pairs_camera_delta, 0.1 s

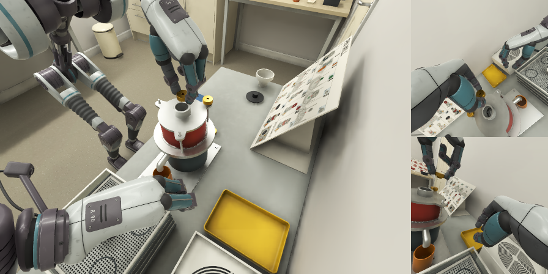R -65 123 363, 36 31 88, 89 -39 -23, 15, tips 21 40 153, 30 76 154, 6 75 154. L -47 -95 398, -1 63 78, -76 -51 41, 10, tips 21 -36 153, 23 -77 155, 9 -55 79. Base. Camera 540, 1 -63 -77

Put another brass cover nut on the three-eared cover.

R: position x=+1 y=+0 z=+0 grip=+1 thumb thumb_x=+0 thumb_y=+0 thumb_z=+0 index index_x=+0 index_y=+0 index_z=+0 middle middle_x=+0 middle_y=+0 middle_z=+0 | L: position x=-10 y=+42 z=-1 rotation rx=-0.5 ry=-0.1 rz=-0.7 grip=-10 thumb thumb_x=+1 thumb_y=-9 thumb_z=-2 index index_x=+1 index_y=+8 index_z=-2 middle middle_x=+0 middle_y=-1 middle_z=-1 | base forward=+0 left=+0 turn_left=+0.0
